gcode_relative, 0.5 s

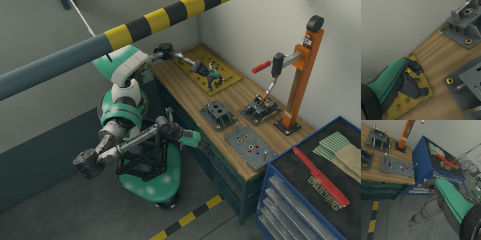R 420 -355 278, 0 0 -100, 100 0 0, 96, tips 15 -12 123, 21 106 124, 4 106 125, -13 107 122, -28 104 102. L 551 223 109, -1 1 -100, -89 -45 1, 45, tips 15 -17 125, 23 -76 126, 6 -77 126, -10 -40 66, -21 -39 60. Base. Camera 503 -985 1217, -12 64 -76, 99 1 -15

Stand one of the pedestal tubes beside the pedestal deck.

T2 G91 G1 X-2.4 Y119.1 Z4.3 A0.0 B-0.2 C-1.5 S37.4
T2 M100 (thumb) 0.0 -3.6 -0.4
T2 M100 (index) 0.0 2.8 -0.5
T2 M100 (middle) 0.0 2.3 -0.5
